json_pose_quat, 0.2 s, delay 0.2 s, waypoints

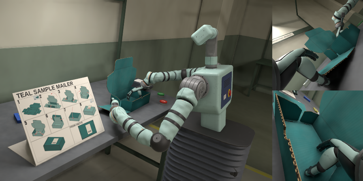R 556 -55 796, -5 9 -99, 85 52 0, 70, tips 13 -2 105, 18 81 106, 3 81 105. L 522 244 830, 54 -50 -68, -49 47 -73, 71, tips 13 3 105, 17 -80 105, 4 -81 105. Base. Camera -279 1414 1441, 47 -82 -32, -84 -53 14
{"right": {"position": [0.556, -0.055, 0.796], "rotation": [0.046, -0.490, -0.870, -0.029], "gripper": 0.070, "thumb": [0.013, -0.002, 0.105], "index": [0.018, 0.081, 0.106], "middle": [0.003, 0.081, 0.105]}, "left": {"position": [0.522, 0.244, 0.830], "rotation": [0.162, -0.363, 0.842, -0.366], "gripper": 0.071, "thumb": [0.013, 0.003, 0.105], "index": [0.017, -0.080, 0.105], "middle": [0.004, -0.081, 0.105]}, "base": [0.000, 0.000, 0.000]}

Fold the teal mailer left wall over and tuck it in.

{"right": {"position": [0.556, -0.055, 0.782], "rotation": [0.041, -0.482, -0.875, -0.029], "gripper": 0.071}, "left": {"position": [0.521, 0.244, 0.831], "gripper": 0.069, "thumb": [0.013, 0.002, 0.105], "index": [0.017, -0.080, 0.106]}}
